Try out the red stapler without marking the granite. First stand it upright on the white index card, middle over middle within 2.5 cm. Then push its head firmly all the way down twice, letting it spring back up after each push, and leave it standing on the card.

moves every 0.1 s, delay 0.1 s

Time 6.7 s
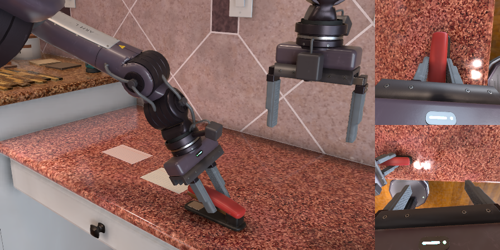C518 R545550393500600500583500444110e511462328 L515599424547588492434529430033e415506446

L495472506
L490466514
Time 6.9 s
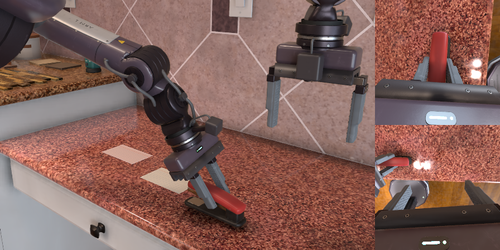C518 R545550393500600499583500444110e511462328 L515596425547588492434529430033e414504447

L482474527
L475487539
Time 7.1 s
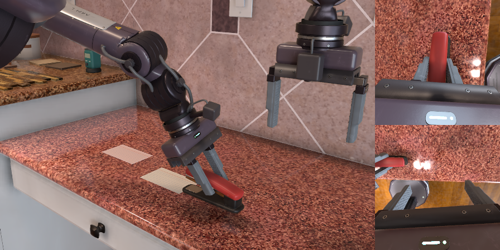C518 R545550393500600500583500444110e511462328 L513589428547588493434530430033e412499450

L473495545e475493524
L473497546e475493521
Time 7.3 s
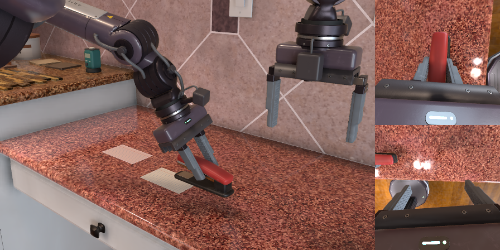C518 R545550393500600500583500444110e511462328 L508586436547588493434529430033e406497456

L472499545e475495519
L473500543e475497517
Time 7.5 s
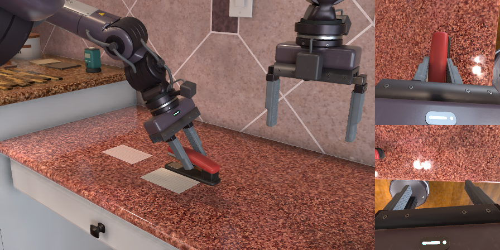C518 R545550393500600499583500444110e511462328 L502585446547588492434529430033e400495461

L476505539
L480512532
